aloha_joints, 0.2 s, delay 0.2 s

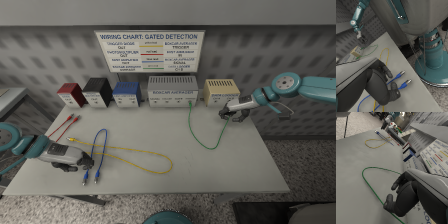R joints 109 60 -119 95 128 -44 -62, 504 -265 75, 0 0 -100, 27 96 0, 7, tips 18 32 107, 18 63 108, 6 44 74. L joints -7 63 9 125 96 -79 -54, 310 299 49, -10 -1 -99, -15 99 0, 7, tips 17 -31 106, 18 -63 107, 6 -44 74. Torso joints 245. Base. Head 0 49. Camera 171 0 515, 65 0 -76, 0 -100 0
[-0.130, 1.094, 0.151, 2.180, 1.669, -1.372, -0.944, 0.08, 0.017, -0.031, 0.106, 0.018, -0.063, 0.107, 0.006, -0.044, 0.074, 1.898, 1.039, -2.082, 1.650, 2.228, -0.760, -1.078, 0.07, 0.018, 0.032, 0.107, 0.018, 0.063, 0.108, 0.006, 0.044, 0.074, 0.245, 0.000, 0.000, 0.000, 0.000, 0.860]

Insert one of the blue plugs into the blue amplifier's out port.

[-0.129, 1.094, 0.151, 2.179, 1.670, -1.373, -0.944, 0.08, 0.017, -0.031, 0.106, 0.018, -0.063, 0.107, 0.006, -0.044, 0.075, 1.899, 1.038, -2.083, 1.650, 2.228, -0.762, -1.077, 0.07, 0.018, 0.032, 0.107, 0.017, 0.063, 0.108, 0.006, 0.044, 0.075, 0.245, 0.002, 0.001, 0.000, 0.000, 0.860]
